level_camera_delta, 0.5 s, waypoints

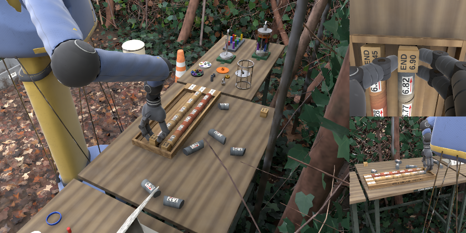R -124 891 1014, -5 100 -5, -86 -2 51, 26, tips 0 -24 175, 15 24 177, -15 24 177. Base. Camera 953, -2 61 79, 100 4 0

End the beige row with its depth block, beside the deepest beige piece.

R500515500500500500486t500524490i500479492m500479492 B500500500
